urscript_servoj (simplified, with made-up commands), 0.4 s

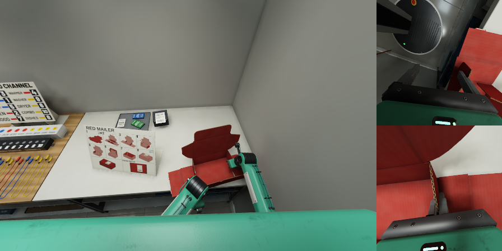R joints -3 9 0 93 16 -69 -17, 512 -290 17, 35 11 -93, 29 -96 -1, 2. L joints -7 -3 -46 103 -7 -99 148, 293 -43 59, 0 0 -100, 97 24 0, 100. Torso joints 914. Base. Head -2 49. Camera 125 -2 852, 65 -2 -76, -3 -100 0
right: servoj([-0.0516, 0.1652, -0.0046, 1.6273, 0.2811, -1.2119, -0.2991])
right: rq_move(249)
left: servoj([-0.1253, -0.0463, -0.8019, 1.7901, -0.1179, -1.7345, 2.5900])
left: rq_move(24)
set_torso([0.914])
set_base([0.000, 0.000, 0.0000])
set_head([-0.0272, 0.8602])

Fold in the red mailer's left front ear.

right: servoj([-0.0441, 0.1599, -0.0129, 1.5844, 0.2663, -1.1869, -0.3015])
right: rq_move(255)
left: servoj([-0.0400, -0.1279, -0.7896, 1.7026, -0.1150, -1.7637, 2.5814])
left: rq_move(23)
set_base([0.000, 0.000, 0.0001])
set_head([-0.0247, 0.8605])
